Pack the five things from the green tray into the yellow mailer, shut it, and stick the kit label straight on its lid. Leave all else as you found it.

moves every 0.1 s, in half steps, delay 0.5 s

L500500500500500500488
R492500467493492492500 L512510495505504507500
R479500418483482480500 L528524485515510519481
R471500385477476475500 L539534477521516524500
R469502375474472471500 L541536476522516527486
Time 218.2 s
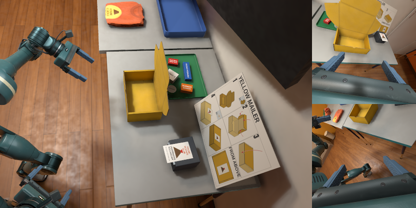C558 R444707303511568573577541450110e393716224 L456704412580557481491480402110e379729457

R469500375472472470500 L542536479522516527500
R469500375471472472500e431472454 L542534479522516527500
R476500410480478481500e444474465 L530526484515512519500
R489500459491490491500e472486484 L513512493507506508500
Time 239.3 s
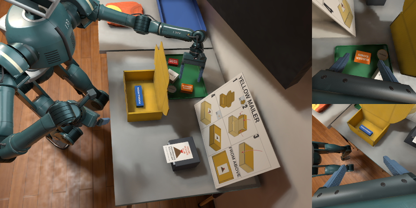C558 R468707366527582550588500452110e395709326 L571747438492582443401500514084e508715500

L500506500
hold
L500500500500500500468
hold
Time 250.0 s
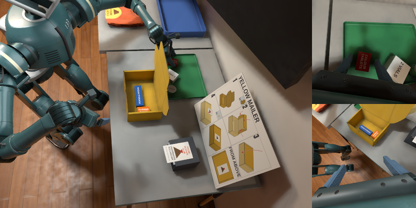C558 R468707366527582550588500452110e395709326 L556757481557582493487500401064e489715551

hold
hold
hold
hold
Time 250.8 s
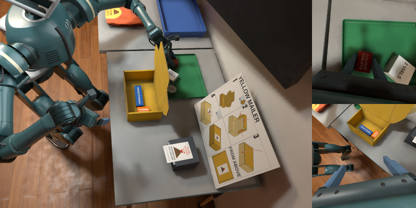C558 R468707366527582550588500452110e395709326 L556759481557582493487500401040e489715551

L497426501
L492408503500496500500
L483408507499492502500
L474406512499484502500
L465408516500478500500
L458418512500476500500
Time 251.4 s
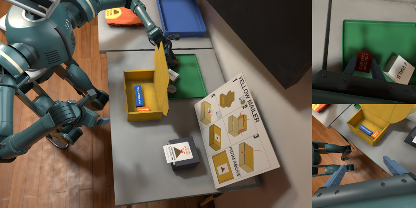C558 R468707366527582550588500452110e395709326 L556753481557582493487500401039e489713551

L452428507500478500500
L442444495499484502500e517482484
L429460485499488502500e516472486
L418480472e515470488
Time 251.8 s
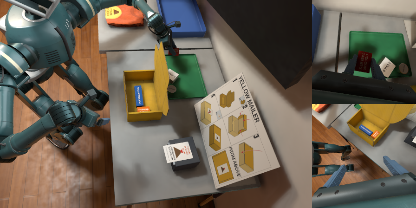C558 R468707366527582550588500452110e395709326 L551733483557582497496500400039e491709550

L412496462e518468478
L414508452e524466470
L422514445e531456457
Re502502501 L436518436e534456441
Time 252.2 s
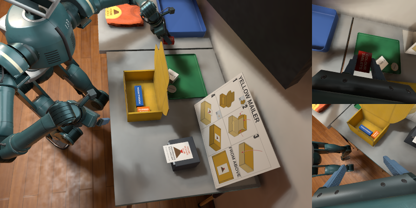C558 R468707366527582550588500452110e395709326 L540719483557582505509499400039e495705547

L454520427e537462427
L474524418e534460419
L490524408e529454412
L503524401e522450408
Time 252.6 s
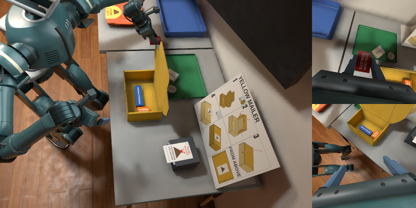C558 R468707366527582550588500452110e395709326 L522718475558582506511500401039e500697541

L511526398e513448408
L516526398e506452409
L516524401e503476410
L515522412497502501500e500496420
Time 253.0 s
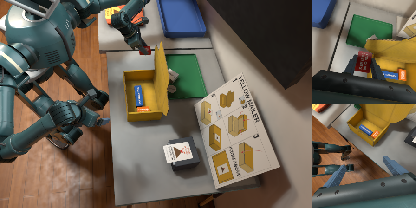C558 R468707366527582550588500452110e395709326 L514722459557582507511500401039e507688523

L513520426
L514516433
L515516438
L523516449
